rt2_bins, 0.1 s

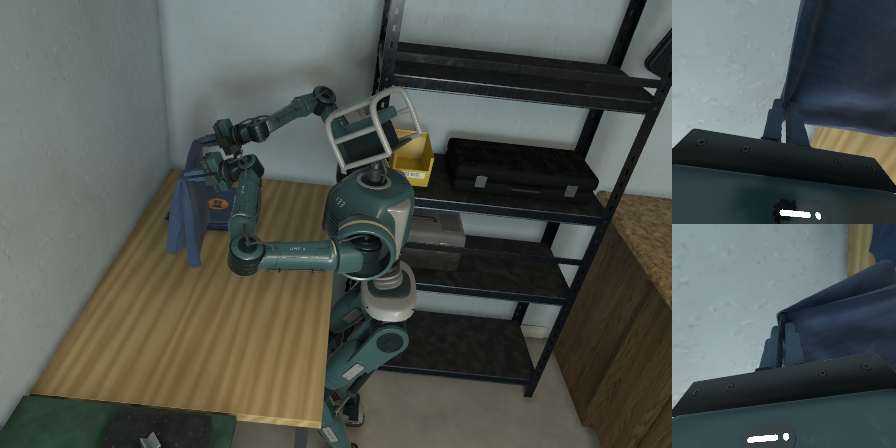R 594 -245 1200, 92 -15 -37, -38 -4 -92, 6. L 573 -10 1204, 91 -22 -35, -36 -5 -93, 7. Base. Camera 151 1404 2025, -2 -83 -55, -99 -4 9

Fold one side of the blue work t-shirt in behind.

0 133 127 129 128 126 130 245 129 125 129 128 126 132 237 128 128 128
